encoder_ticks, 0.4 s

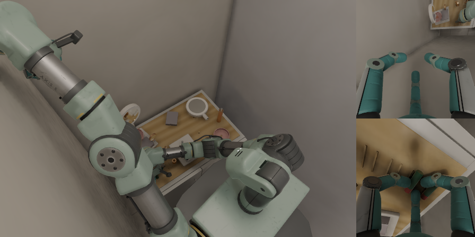R joints 38 -1 -60 78 74 -121 20, 437 44 15, 0 0 -100, 17 99 0, 21, tips 0 -18 132, 16 9 132, -16 9 132. L joints 142 -10 124 23 -65 -134 61, 584 155 772, 41 -21 -89, -89 -30 -34, 40, tips 0 28 147, 24 -14 146, -24 -14 147. Torso joints 493. Base. Camera 36 236 1265, 38 -35 -86, -69 -72 -2
2478,2042,1366,2936,2887,667,2279,21,0,-18,132,16,9,132,-16,9,132,3667,1939,3464,2314,1310,518,2744,40,0,28,147,24,-14,146,-24,-14,147,493,0,0,2048

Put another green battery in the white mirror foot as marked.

2474,2041,1364,2922,2871,689,2260,14,0,-20,132,10,6,132,-10,6,132,3666,1941,3465,2310,1310,517,2747,40,0,28,147,24,-14,146,-24,-14,146,493,0,0,2048
